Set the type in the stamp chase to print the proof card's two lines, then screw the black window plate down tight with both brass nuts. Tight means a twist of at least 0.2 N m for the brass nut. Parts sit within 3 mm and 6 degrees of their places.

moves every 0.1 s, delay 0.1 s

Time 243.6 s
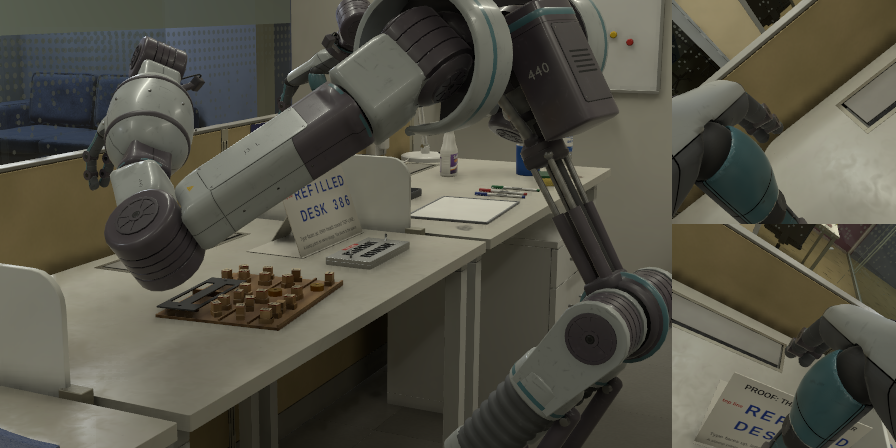C511 R482559835499600500419499558119t521486652i530630654m506630655e601557855 L401578747501600500581499441119t522514652i530370654m506370654e433579632

hold
Li499500500m500502500
Li497500500m500524498
Li495500500m500554482
Li493500499m502567454
Lm503548448
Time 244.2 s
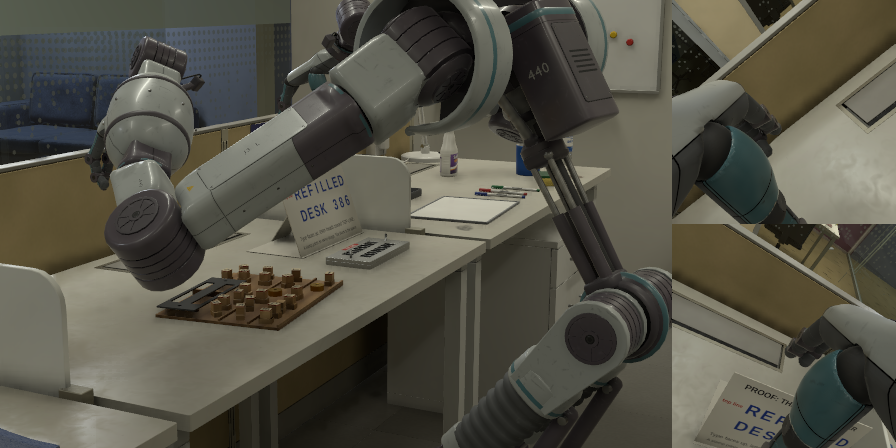C511 R482559835499600500419499558119t521486652i530630654m506630655e601557855 L401577747501600500581499441095t522514652i525372654m506425635e433579632

Lm502521463
hold
Lm500502492
Lm500500494
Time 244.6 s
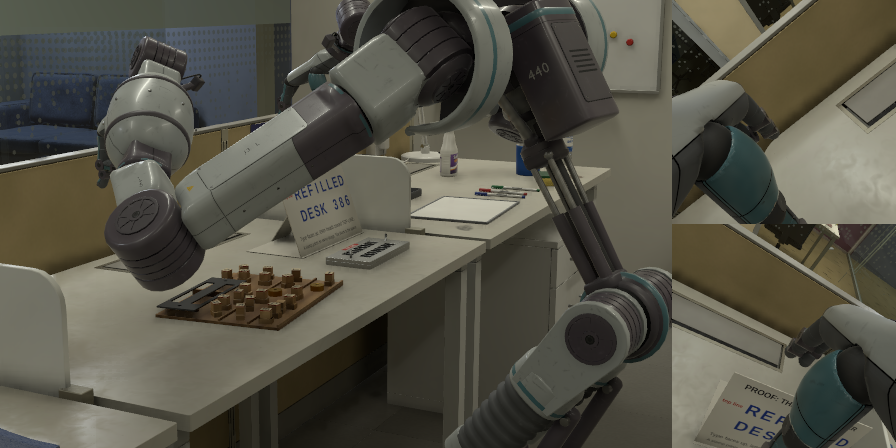C511 R482559835499600500419499558119t521486652i530630654m506630655e601557855 L401578747501600500581499441083t522514652i522374654m508446597e433579632

B498498500
B493493500
B486486500
B479479500
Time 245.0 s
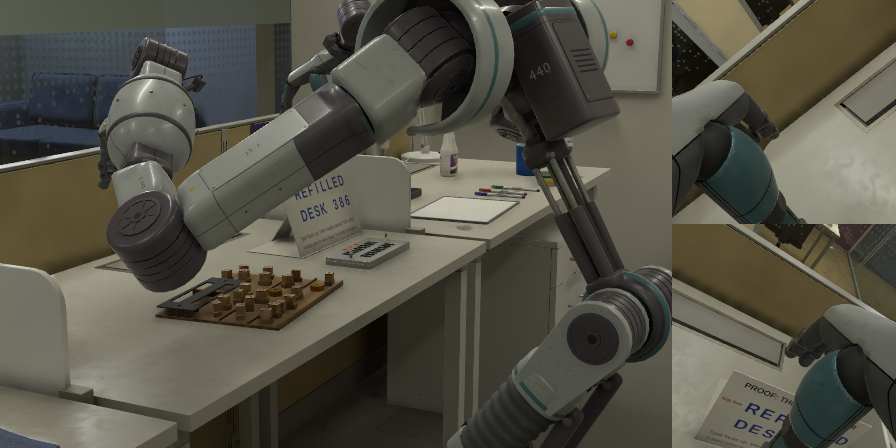C511 R485559835500600500419500558119t521486652i530630654m506630655e604557856 L404578748501600500581499441083t522514652i522374654m508445593e436579632

B472474500
B467469500
B464465500
B463463500
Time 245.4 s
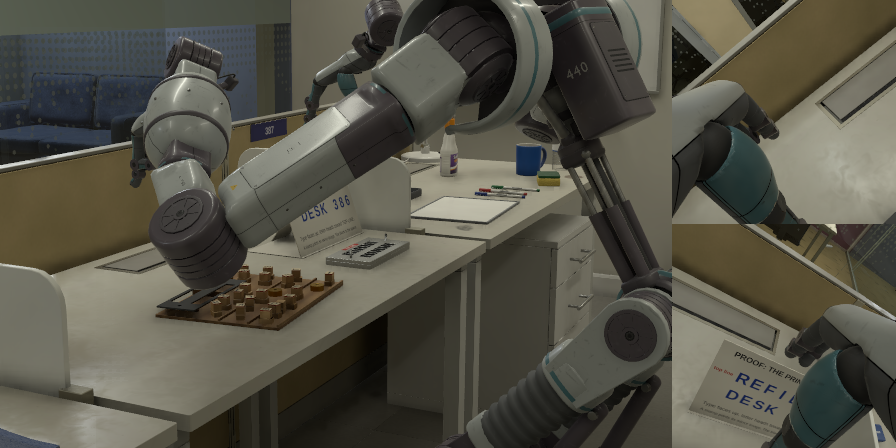C511 R503559837499600500419499558119t521486652i530630654m506630655e622557858 L422578750501600500581499441083t522514652i522374654m508445593e454579635

B462464499
B463465499
B466468500
B471471500
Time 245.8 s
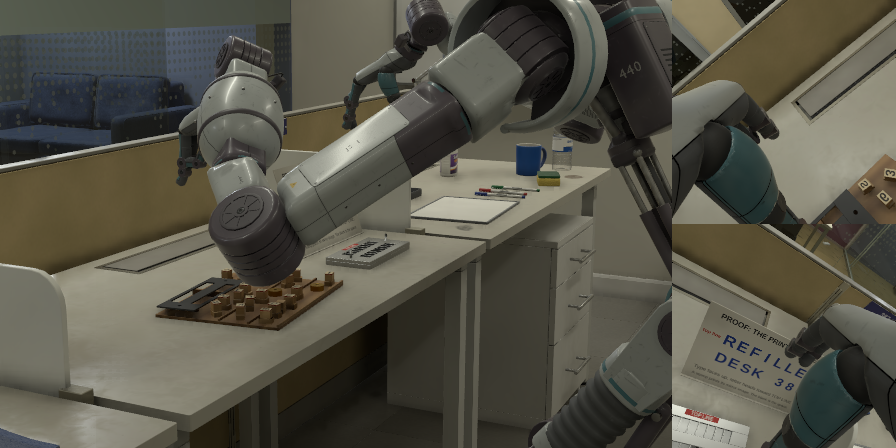C511 R524559841499600500419499559119t521486652i530630654m506630655e642557861 L443577753501600500581500441083t522514652i522374654m508445593e474579638

B476477500
B482483500
B490490500
hold
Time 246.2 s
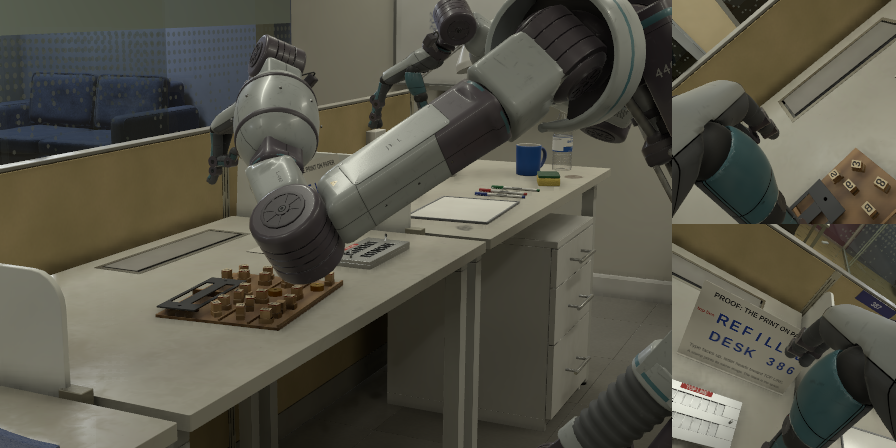C511 R535559842499600500419499559119t521486652i530630654m506630655e653557863 L454577755500600500581500441083t522514652i522374654m508445593e485579639

hold
hold
hold
hold
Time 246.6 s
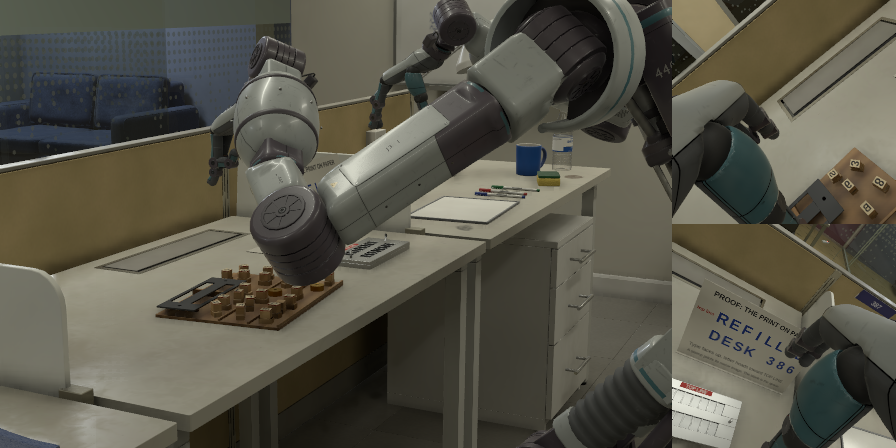C511 R534559842499600500419499559119t521486652i530630654m506630655e653557863 L453578755501600500581499441083t522514652i522374654m508445593e485579639

Lt500499500i500501500
Lt500496501i500505500
Lt500493501i500507500
Lt500491501i499507499
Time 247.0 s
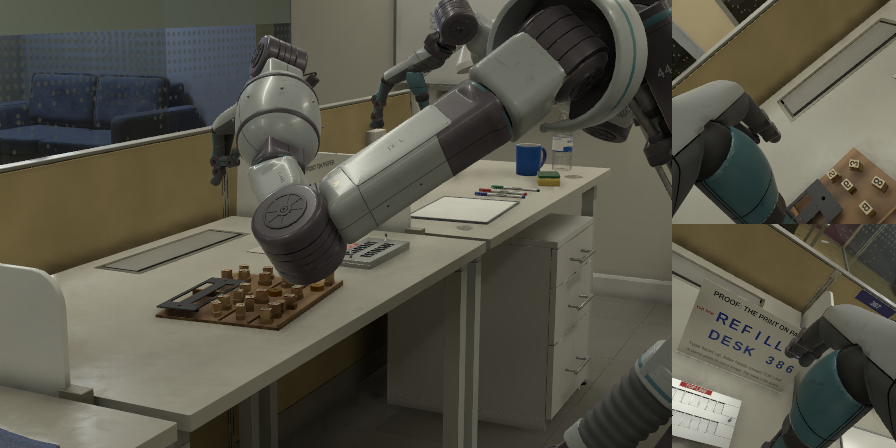C511 R534559842499600500419499559119t521486652i530630654m506630655e653557863 L453578755501600500581499441076t522510653i522382656m508445593e485579639

Lt500489500i500506498
Lt500489500i500507499
Lt500489500i500508500
Lt500489500i500509500
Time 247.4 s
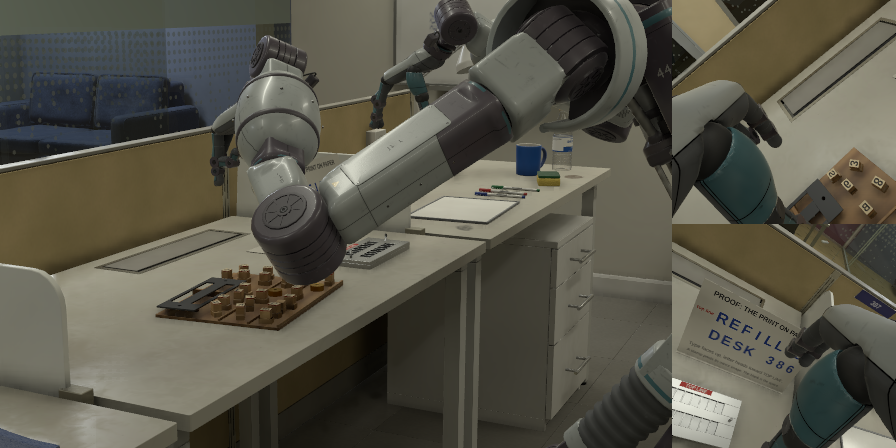C511 R534559842499600500419499559119t521486652i530630654m506630655e653557863 L454577755501600500581499441058t522496653i522391655m508445593e485579639

Lt500489500i500510500
Lt500489500i500511500
Lt500489500i500511500
Lt499490500i500511500
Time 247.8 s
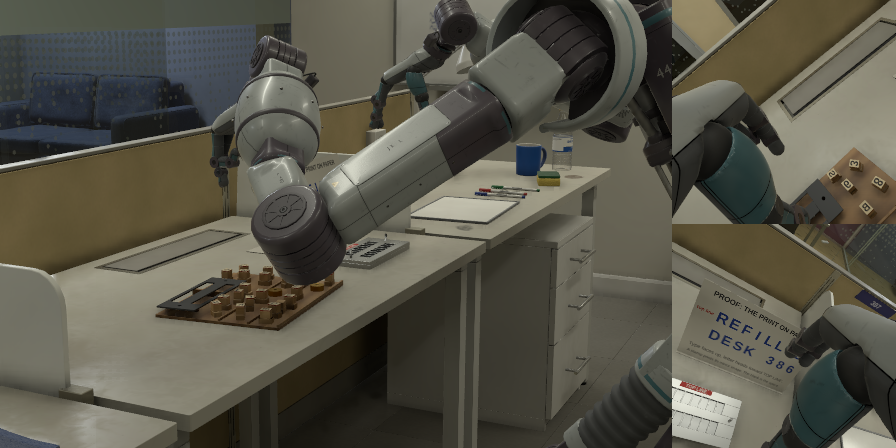C511 R534559842499600500419499559119t521486652i530630654m506630655e653557863 L453578755501600500581499441037t522483653i522404655m508445593e485579639

Lt500490500i501511500
Lt500491500i501511500
Lt500491500i500505500
Lt500490500i500505500
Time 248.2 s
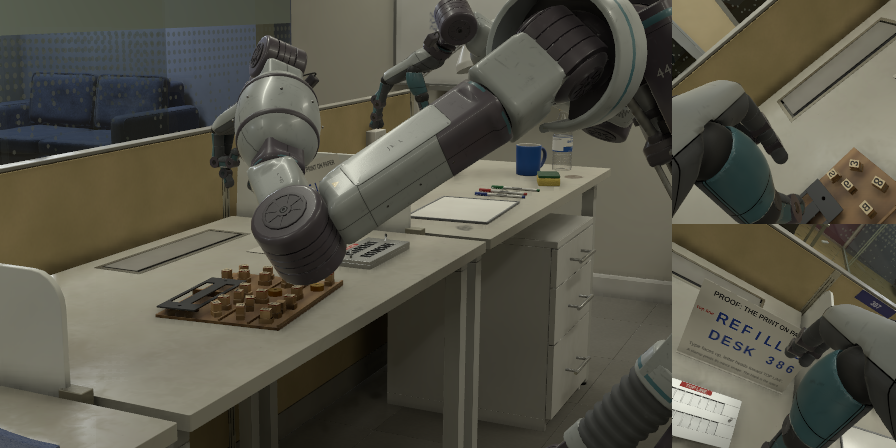C511 R534559842499600500419499559119t521486652i530630654m506630655e653557863 L453578755501600500581499441020t521471653i523417655m508445593e485579639

Lt500499500
Lt501490498i502515497m500500498
Lt500499500i500502500m501500500
Lt500499500i500501500m500500501
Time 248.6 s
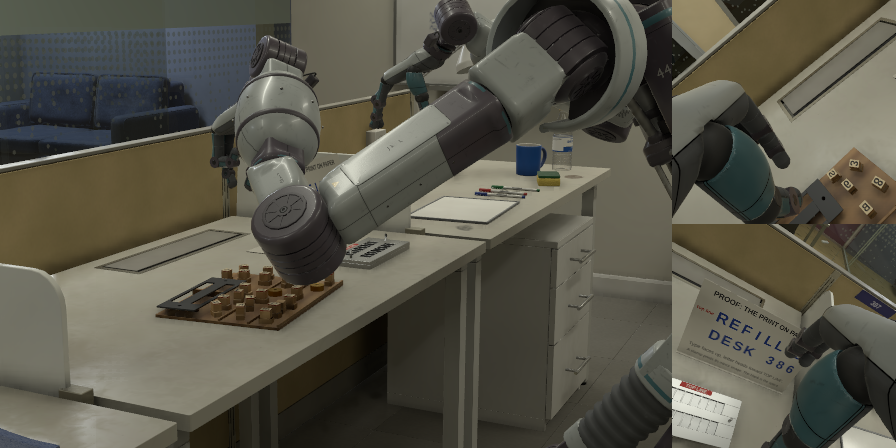C511 R534559842499600500419499559119t521486652i530630654m506630655e653557863 L453578755501600500581499441007t522463652i524426653m508445592e485579639

Lt500490498i501507498m500500499
Lt500500501i500497500m500500501
Li499495501
Lt500505501m500500501
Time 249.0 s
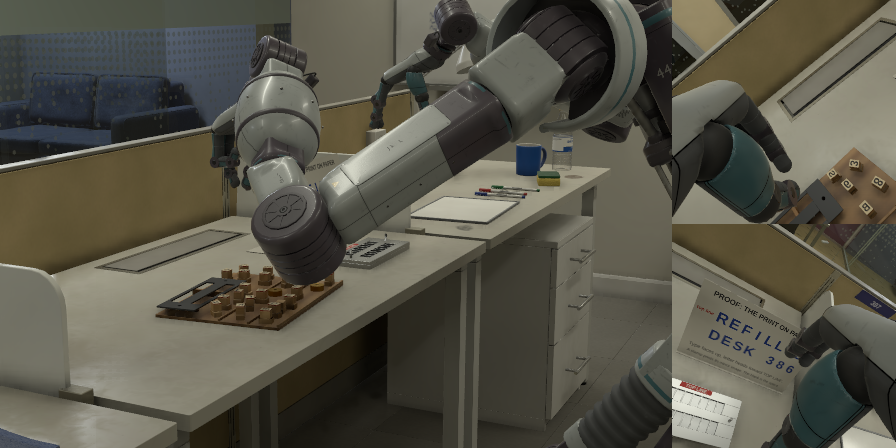C511 R534559842499600500419499559119t521486652i530630654m506630655e653557863 L453578755501600500581499441008t522462653i524423654m509445593e485579639

hold
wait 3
L499500500
hold
hold
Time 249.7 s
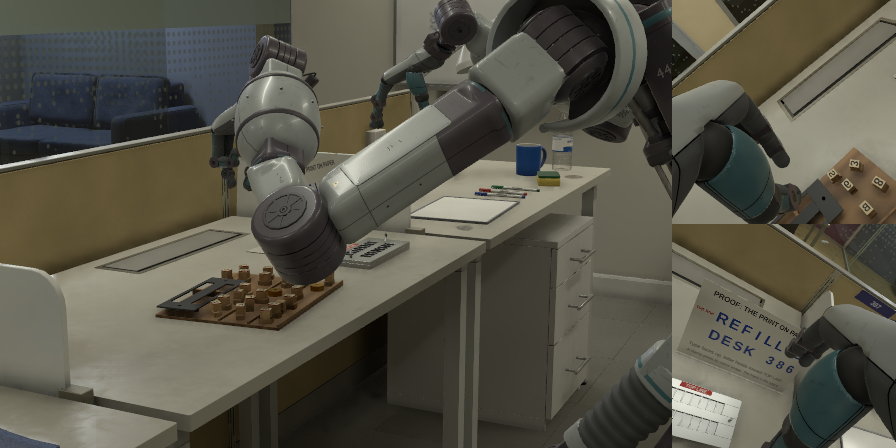C511 R534559842499600500419499559119t521486652i530630654m506630655e653557863 L453578755501600500581499441011t522464653i523420655m509445593e485579639

hold
Le498495497
Le493484490
Le488473484
Le487469482
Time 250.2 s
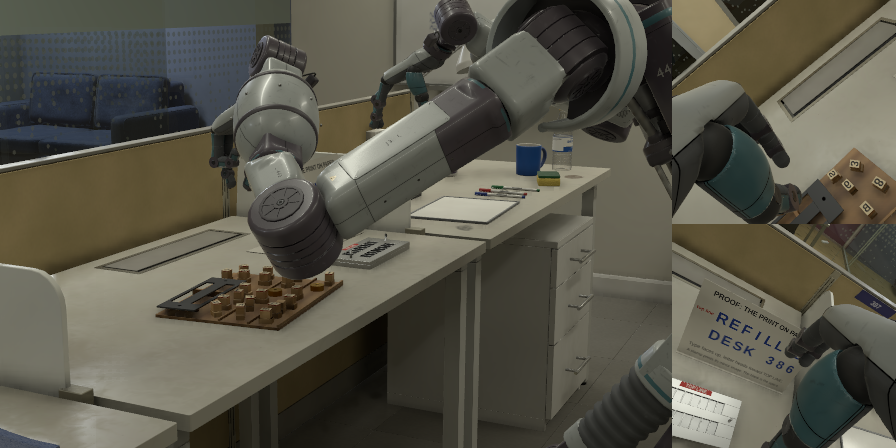C511 R534559842499600500419499559119t521486652i530630654m506630655e653557863 L453578755500600500581499441011t522464653i523420655m509445593e482573636

L500499500e488468483
Le489468485
Le490469486
Le491470487
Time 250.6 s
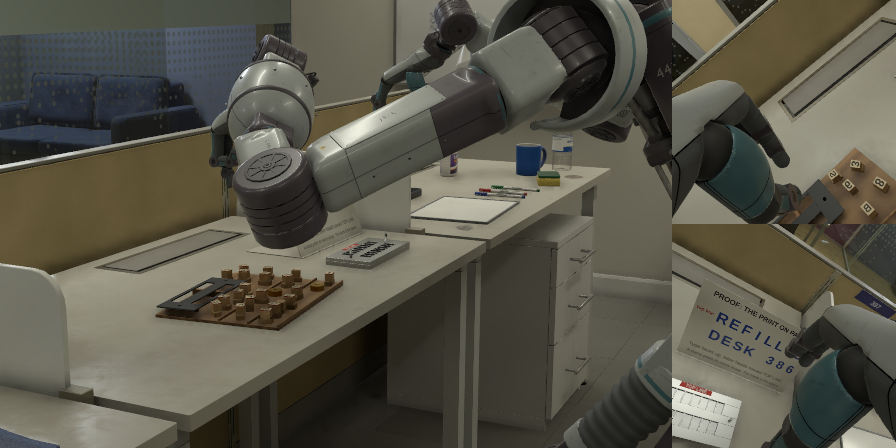C511 R534559842499600500419499559119t521486652i530630654m506630655e653557863 L453578755500600499581499441011t522464653i523420655m509445593e477560630

Le492470488
Le493470489
Le494471491
Le494471492
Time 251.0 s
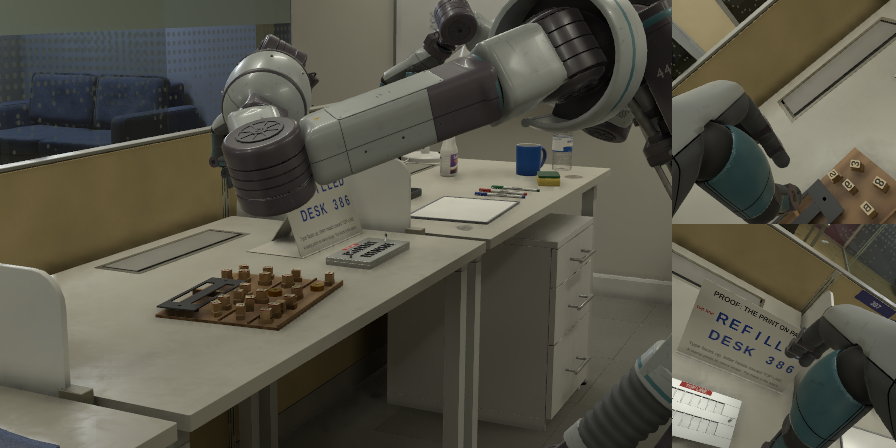C511 R534559842499600500419499559119t521486652i530630654m506630655e653557863 L453578755501600499581499441011t522464653i523420655m509445593e474548626

Le495473493
Le495472494
Le496474495
Le497476495
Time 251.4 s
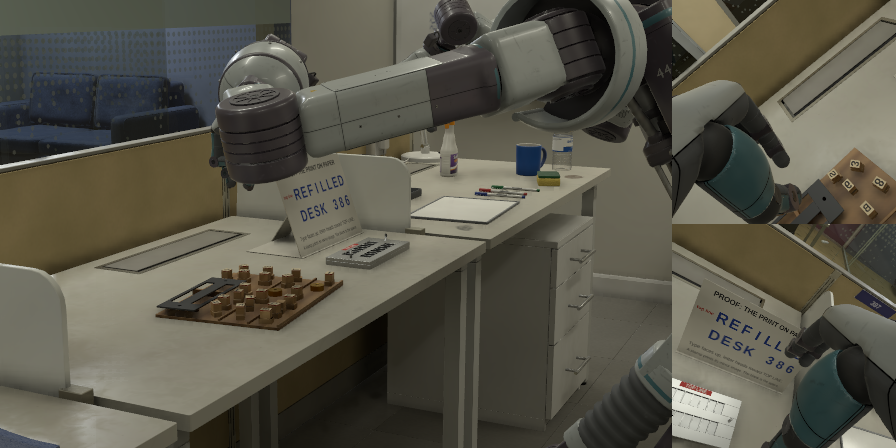C511 R534559842499600500419499559119t521486652i530630654m506630655e653557863 L453578755501600499581499441011t522464653i523420655m509445593e472537624

L500499500e497475496
Le497474497
Le497474498
L500499501e498475498
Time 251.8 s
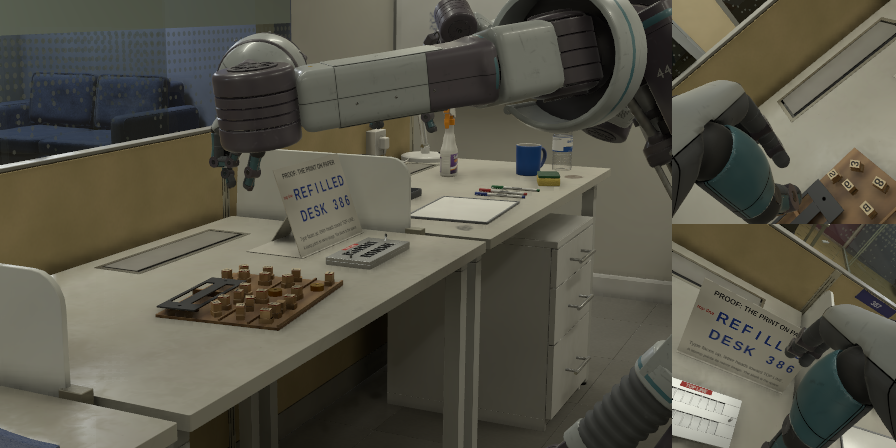C511 R534559842499600500419499559119t521486652i530630654m506630655e653557863 L453578755501600500581499441011t522464653i523420655m509445593e471527623

Le498476500
Le499477499
Le499477499
Le499475501
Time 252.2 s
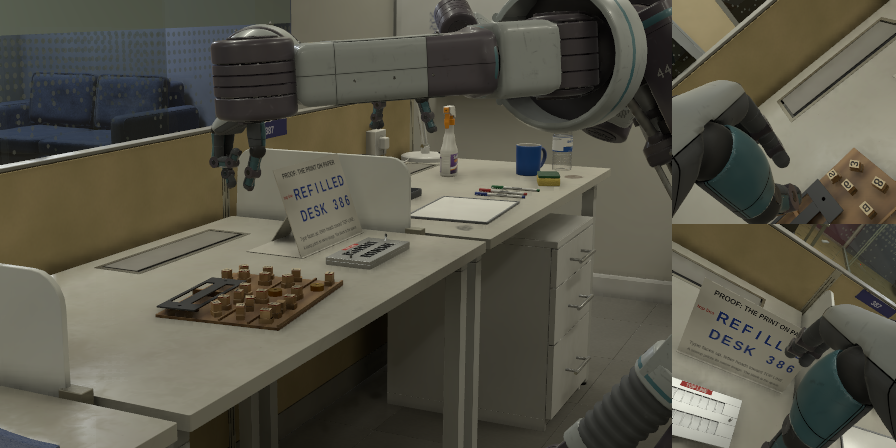C511 R534559842499600500419499559119t521486652i530630654m506630655e653557863 L453577755501600500581499441011t522464653i523420655m509445593e471517623

L500500500500500500500e499476502
Re500499500 Le500476501
Le501478502
Re502497499
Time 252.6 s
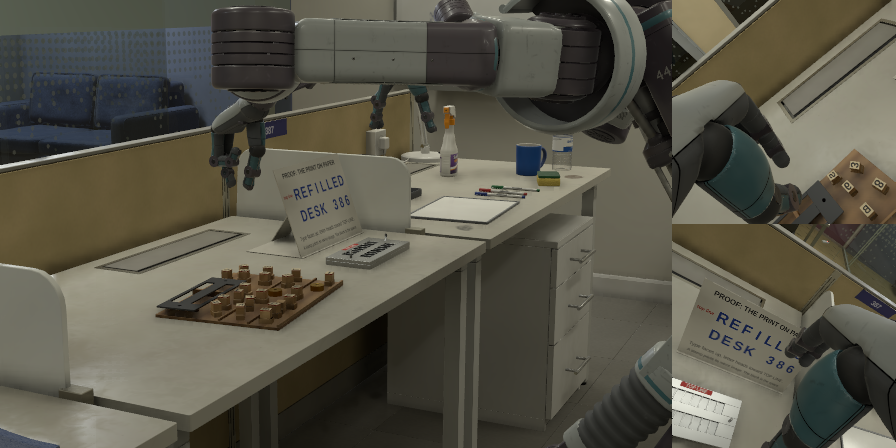C511 R534559842499600500419499559119t521486652i530630654m506630655e653556863 L453577755501600500581499441011t522464653i523420655m509445593e470508624

Le500494500
hold
L499497501
hold
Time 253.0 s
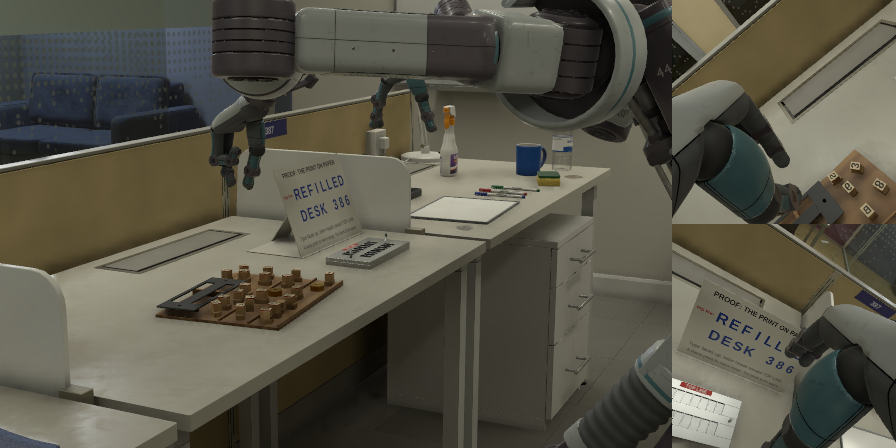C511 R534559842499600500419499559119t521486652i530630654m506630655e653557863 L453578755501600500581499441011t522464653i523420655m509445593e470506624

hold
L500501495500502500500
L499504489500504500500
L499507481500511500500
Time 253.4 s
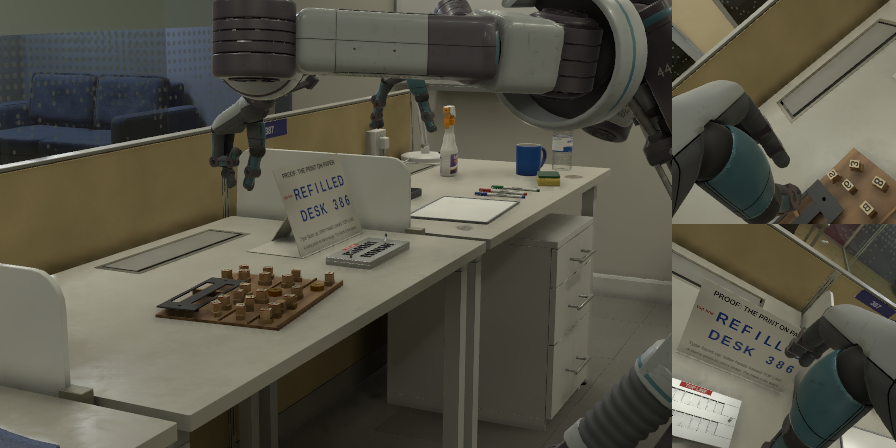C511 R534559842499600500419499559119t521486652i530630654m506630655e653557863 L453578753501600500579499439011t522464653i523420655m509445593e471507621

L499509475500518500500
L498512468500526500500
L498513464500531500500
L498514464500531500500
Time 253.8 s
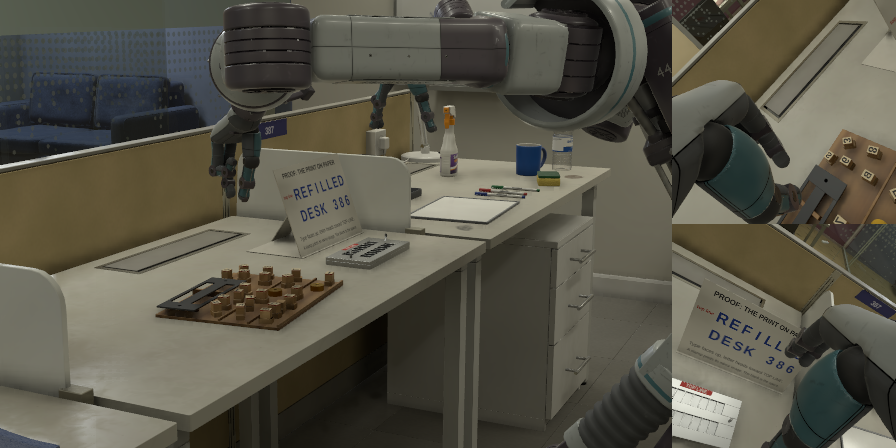C511 R534559842499600500419499559119t521486652i530630654m506630655e653557863 L453583741500600499555499417011t522464653i523420655m509445593e478510606

L498513466501530500500
L498512468501529499500
L498512468500529499500
L498512470500527499500
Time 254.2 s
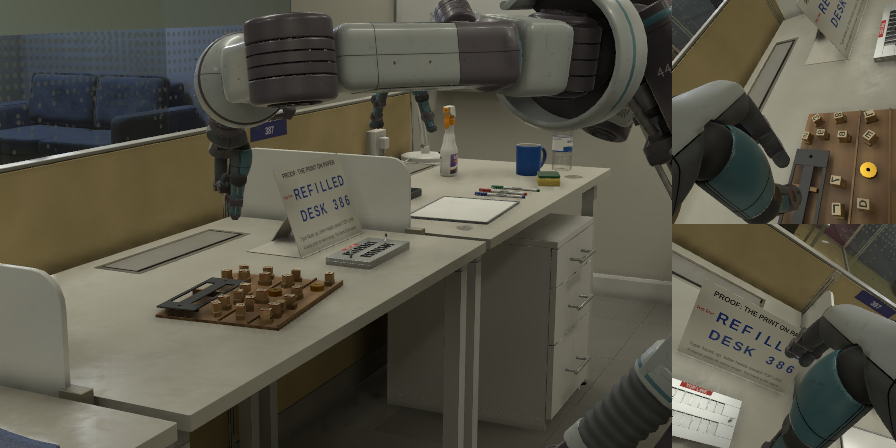C511 R534559842499600500419499559119t521486652i530630654m506630655e653557863 L452587728499600500517500402011t522464653i523420655m509445593e486513595

L498511473500523499500e507501490
L499509476499518499500
L499506482499511500500
L499504489500505500500
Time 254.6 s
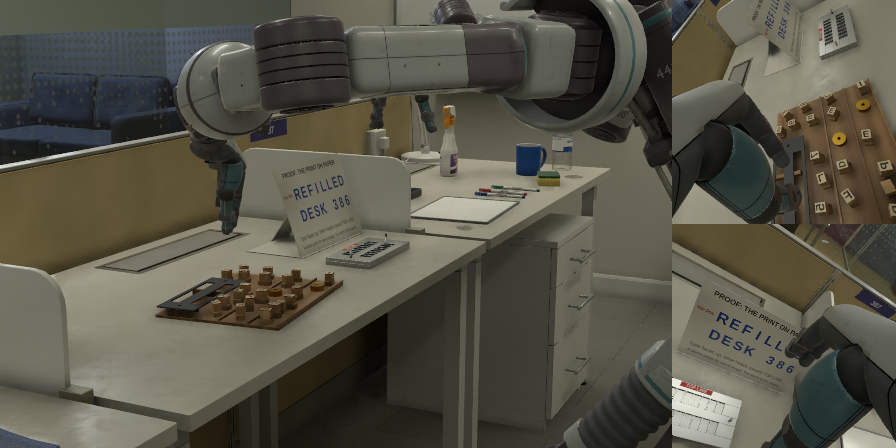C511 R534559842499600500419499559119t521486652i530630654m506630655e653557863 L452591719499600500492500400011t522464653i523420655m509445593e489514591

L499502494500502499500
L500501498
hold
hold
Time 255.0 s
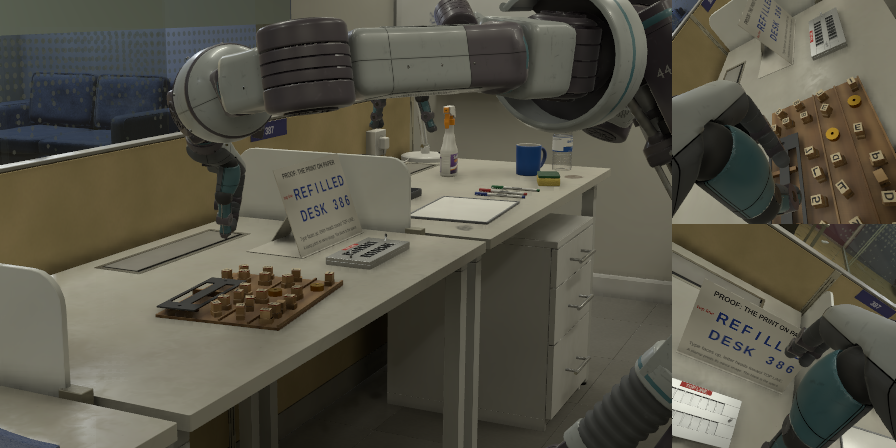C511 R534559842499600500419499559119t521486652i530630654m506630655e653557863 L452591717500600500490500401011t522464653i523420655m509445593e489514590

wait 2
L499500499
L498500498 B500498500
L498500497 B500497500
L498500497 B500496500
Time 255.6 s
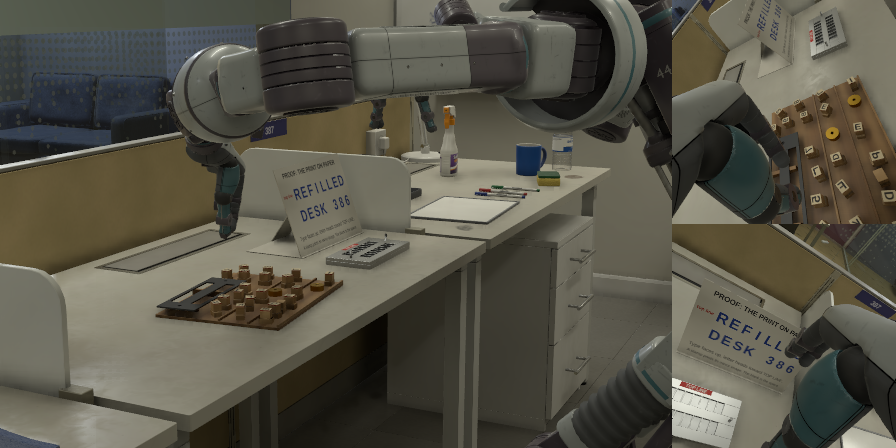C511 R534559842499600500419499559119t521486652i530630654m506630655e653557863 L451592717500600500490500401011t522464653i523420655m509445593e490514590

L497500497 B500495500
L496500496 B499494500
L495500495 B499493500
L495500494 B499492500
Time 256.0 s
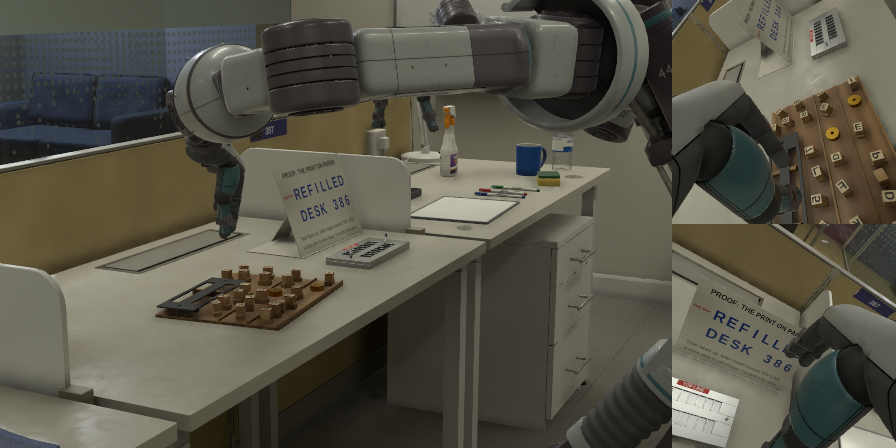C511 R536559844499600500419499559119t521486652i530630654m506630655e655557865 L451592717500600500490500401011t522464653i523420655m509445593e492515591

L494500493 B499491500
L493500493 B499490500
L493500492 B499490500
L493500491 B499489500
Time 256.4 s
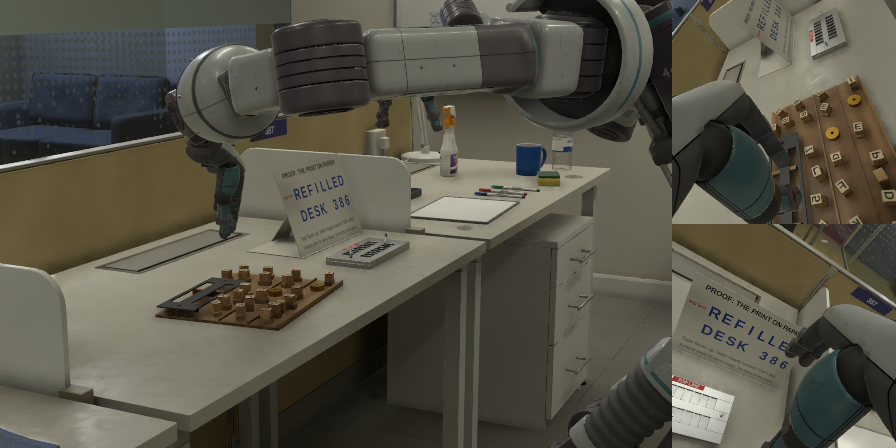C511 R538559847499600500419499559119t521486652i530630654m506630655e658557868 L451592717500600500490500401011t522464653i523420655m509445593e495515593

L492500491 B499488500
L491499490 B499487500
L490499490 B499486500
L490500490 B498486500
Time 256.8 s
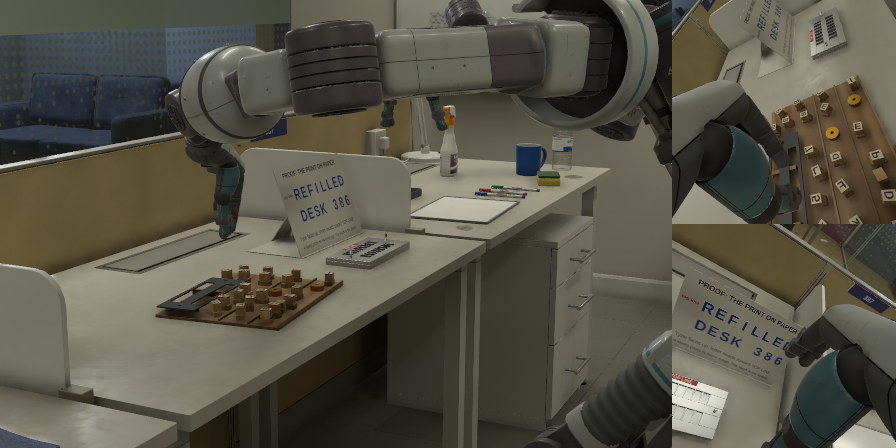C511 R542559851499600500419499559119t521486652i530630654m506630655e661557872 L451591717500600500490500401011t522464653i523420655m509445593e500515596

L490501489 B498485500
L490501488 B498485500
L490500487 B499484500
L489500488 B498484500
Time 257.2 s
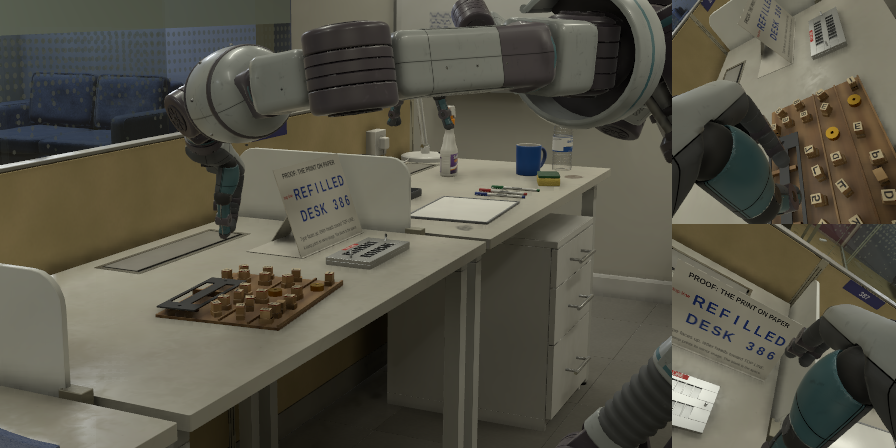C511 R546559855499600500419499559119t521486652i530630654m506630655e665557876 L451592717500600500490501401011t522464653i523420655m509445593e505516599

L488500488 B498483500
L488500487 B498482500
L488499486 B498482500
L488500487 B498482500
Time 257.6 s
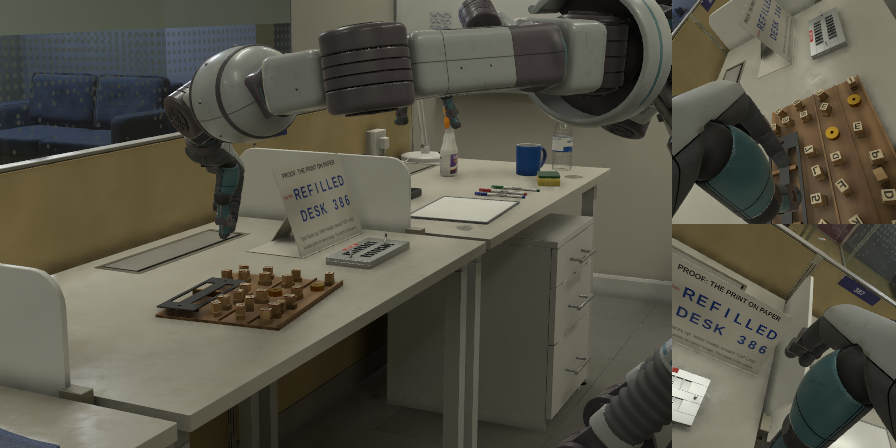C511 R551559860499600500419499559119t521486652i530630654m506630655e670557882 L451591717500600501490501401011t522464653i523420655m509445593e511516603

L488500487 B498482500
L488501486 B498482500
L487500486 B498482500
L487500486e499496500 B498482500
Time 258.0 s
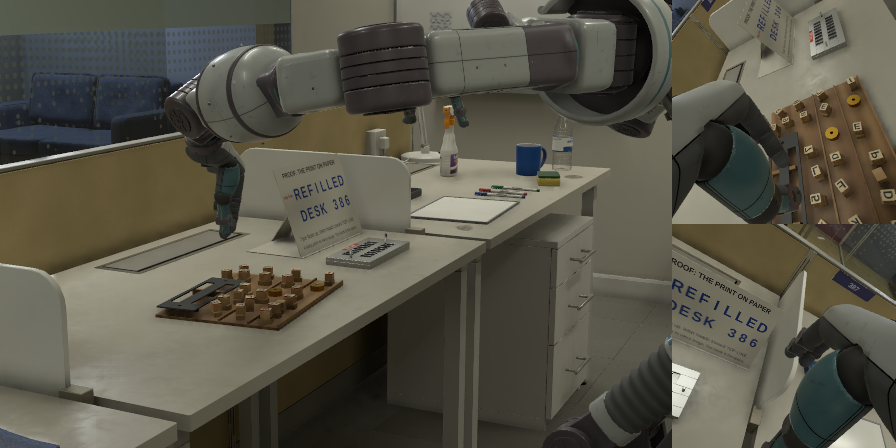C511 R556559866499600500419499559119t521486652i530630654m506630655e675557887 L451592716500600501490501401011t522464653i523420655m509445593e517516608

L487499486 B498481500
L487499486 B498481500
L488501486 B498481500
L488500487 B498482500
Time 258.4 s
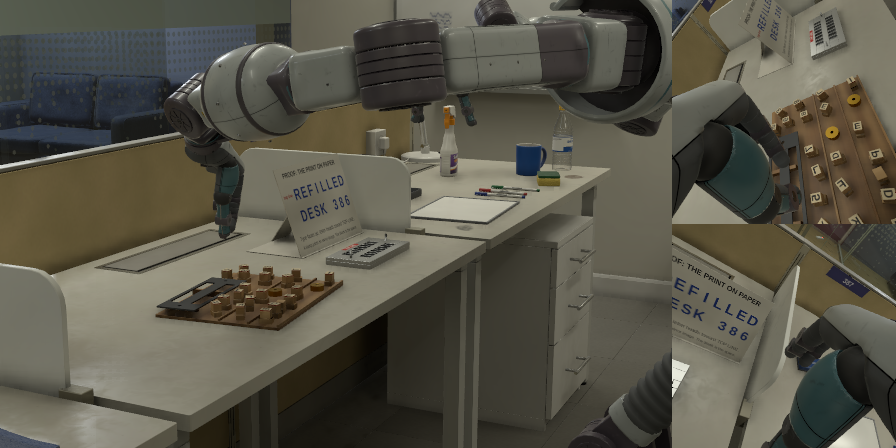C511 R561559872499600500419499559119t521486652i530630654m506630655e680557893 L451591716500600501490501401011t522464653i523420655m509445593e522515613

L488500486 B498482500
L488500486499500500500 B499482500
L488501487 B499483501
L488500488 B498483500
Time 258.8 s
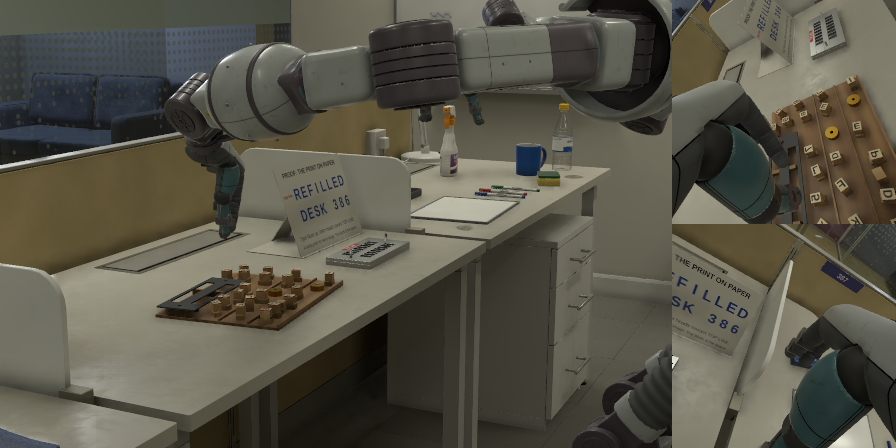C511 R566559877499600500419499559119t521486652i530630654m506630655e685557898 L451591716500600500490500401011t522464653i523420655m509445593e527515619

L488500488 B498483500
L489500487 B498484500
L490500488 B498484500
L490500489 B498485500
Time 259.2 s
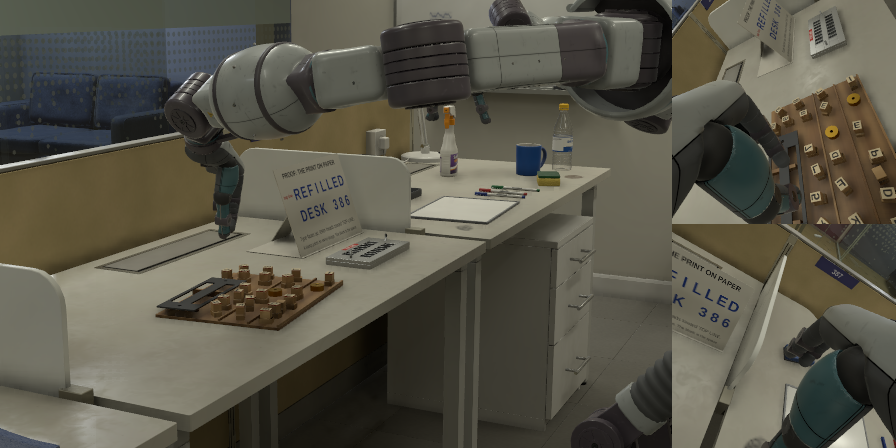C511 R570559882499600500419499559119t521486652i530630654m506630655e689557903 L451591716500600500490500401011t522464653i523420655m509445593e531516624

L490500489 B499485500
L490500490 B499486500
L491501490 B499487500
L492500491 B498488500
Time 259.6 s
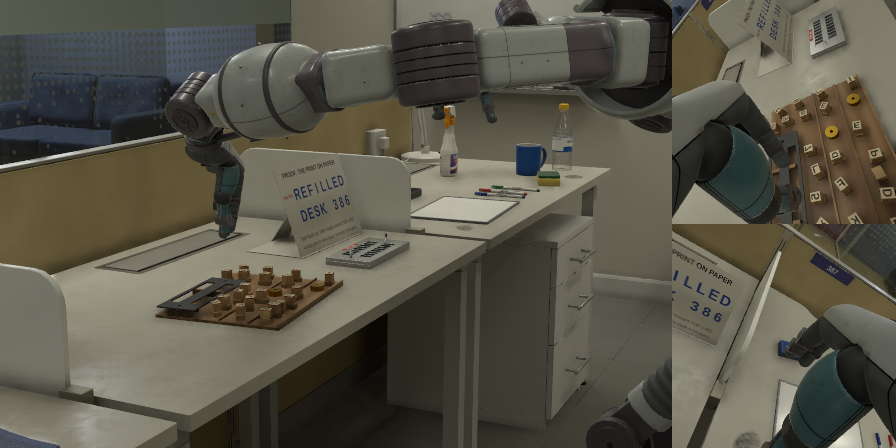C511 R574559887499600500419499559119t521486652i530630654m506630655e693557907 L451591717500600500490500401011t522464653i523420655m509445593e534516629

L492500490 B499488500
L492500491 B499489500
L493500493 B499490500
L493500494 B499491500
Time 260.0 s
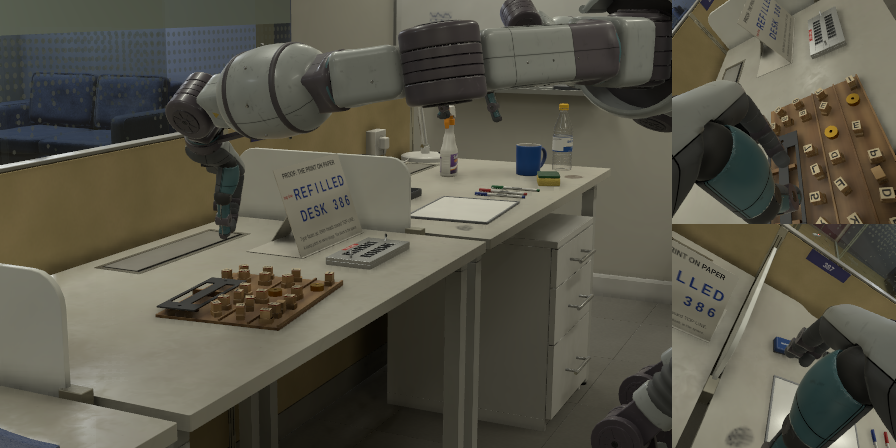C511 R577559890499600500419499559119t521486652i530630654m506630655e696557911 L451591716500600500490500401011t522464653i523420655m509445593e537516633

L494500493 B499491500
L495500493 B499492500
L496501495 B499494500
L497500496 B499495500
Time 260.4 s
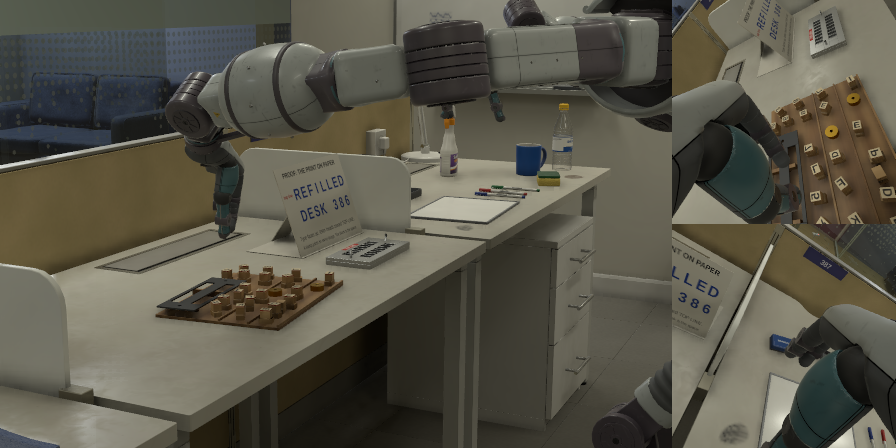C511 R579559892499600500419499559119t521486652i530630654m506630655e698557913 L451591716500600500490500401011t522464653i523420655m509445593e538516636

L497501497 B500496500
L497501497 B500496500
hold
L499500499 B500498500
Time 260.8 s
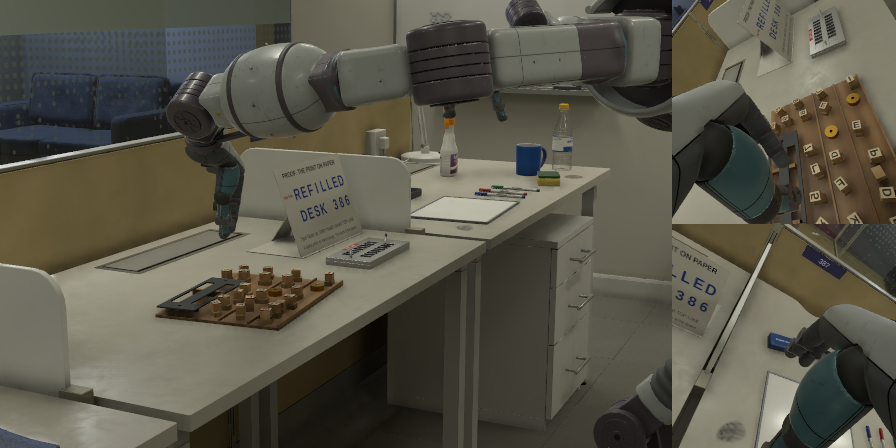C511 R580559894499600500419499559119t521486652i530630654m506630655e699557914 L451592716500600500490500401011t522464653i523420655m509445593e539516637

hold
hold
hold
L504503498500497500500t500502500i500498500
L510507495500493500500
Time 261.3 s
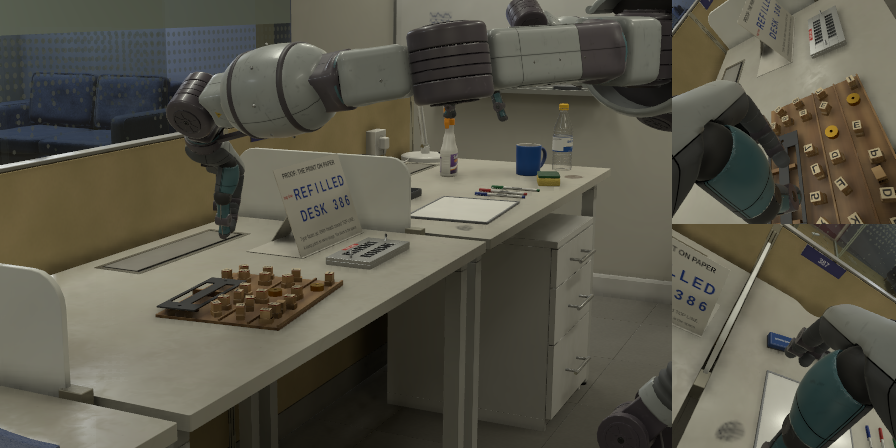C511 R581559894499600500419499559119t521486652i530630654m506630655e699557914 L451592716500600500490500400011t522464653i523420655m509445593e540516637

L515511491500485500500
L518513489500477500500
L521516488501469501500
L524519487501464501500
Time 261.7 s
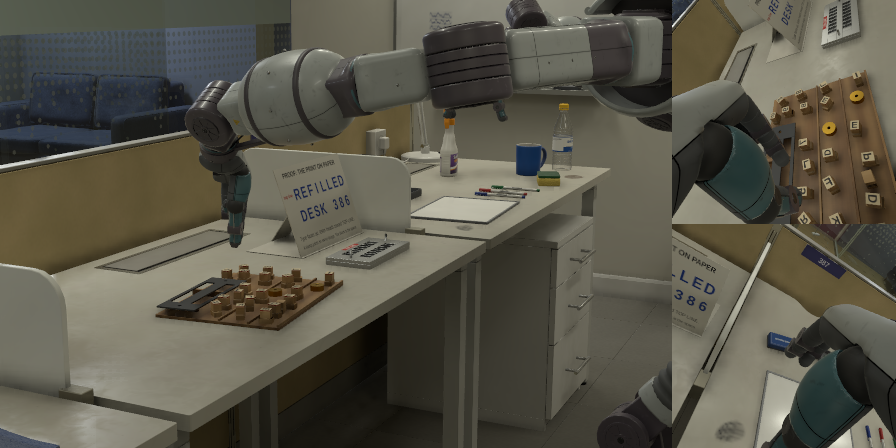C511 R581559894499600500419499559119t521486652i530630654m506630655e699557914 L457596713501600499515499401013t522466653i523418655m509445593e550517626

L523520488501465501500
L520518491501468501500
L517518492501470501500
L514518493501472501500e518500487
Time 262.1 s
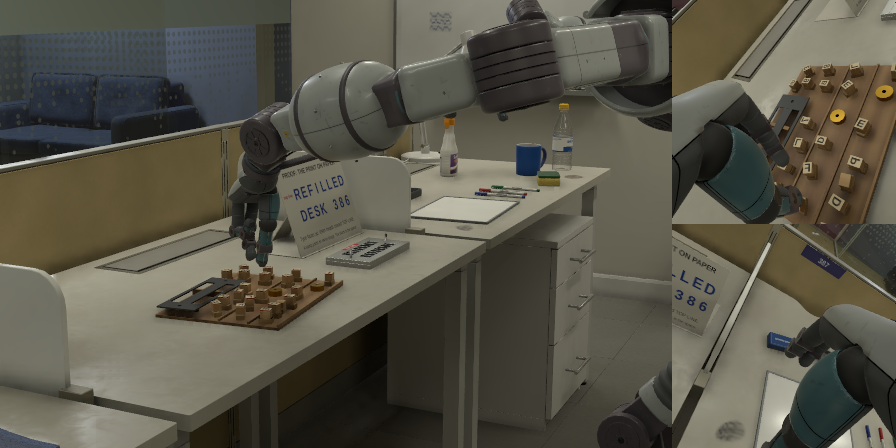C511 R581559894499600500419499559119t521486652i530630654m506630655e699557914 L466604709501600499558499419013t522466653i523418655m509445593e563516617

L513518493501473501500e513501490
L511519495500475501500e508501495
L509519496500476501500e503501498
L506520497500481500500
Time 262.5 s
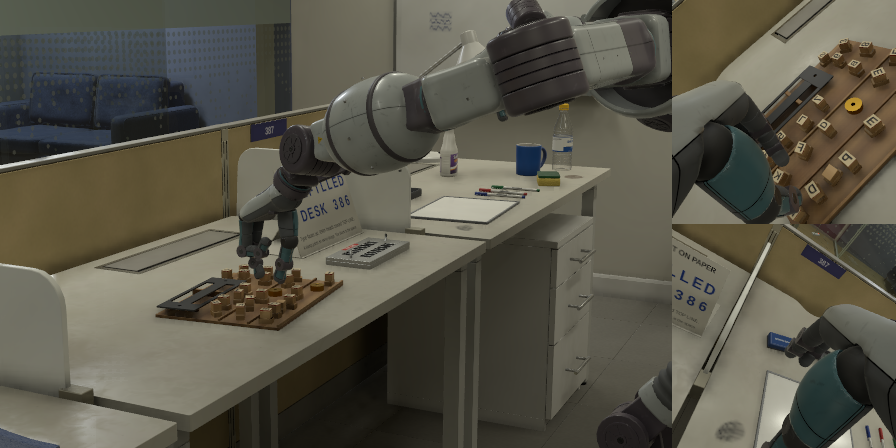C511 R581559894499600500419499559119t521486652i530630654m506630655e699557915 L471612706500600500584500446013t522466653i523418655m509445593e566516615

L503516499500489501500
L501512500500495501500
hold
hold
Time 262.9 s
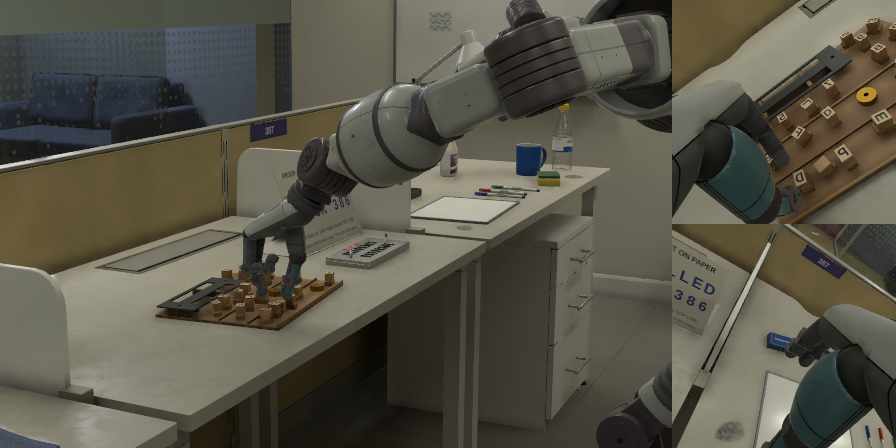C511 R581559894499600500419499559119t521486652i530630654m506630655e699558915 L472618706500600500591500459013t522466653i523418655m509445593e565517615

hold
hold
L499504503
L498508505
L498512505
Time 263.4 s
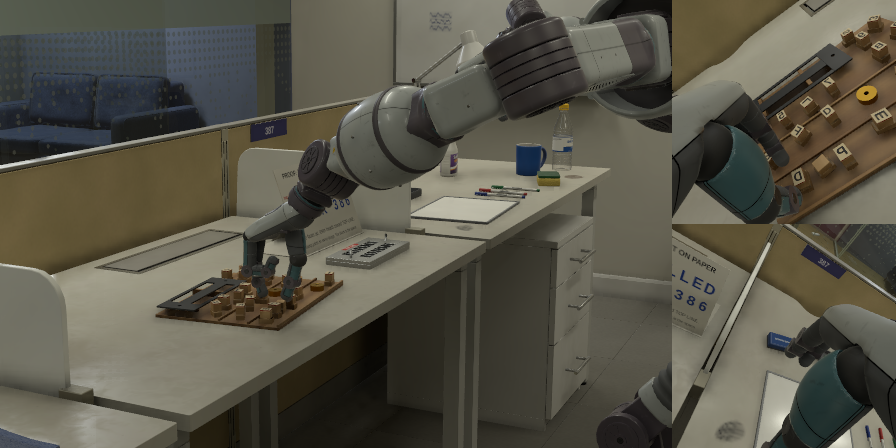C511 R581559894499600500419499559119t521486652i530630654m506630655e699558915 L472619706500600500591500459013t522466653i523418655m509445593e564517616

L499513502
L500512500
L500509499
hold
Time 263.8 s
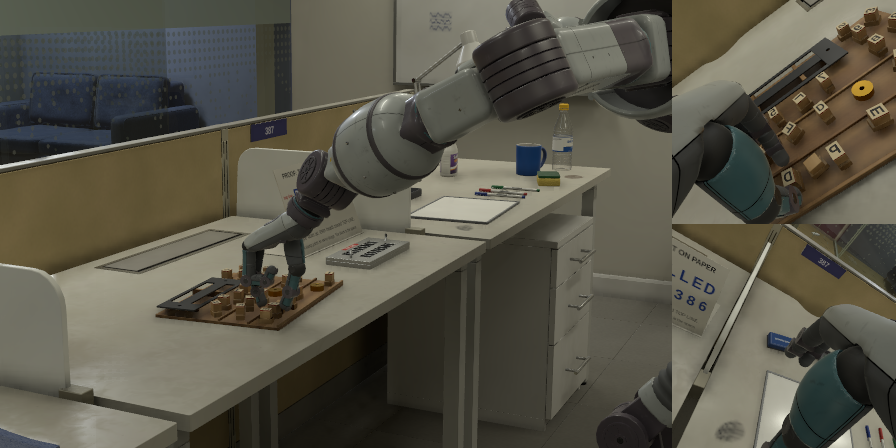C511 R581559894499600500419499559119t521486652i530630654m506630655e699558915 L471624707500600500591500459013t522466653i523418655m509445593e562518617

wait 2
L500500500
hold
L501501500
hold
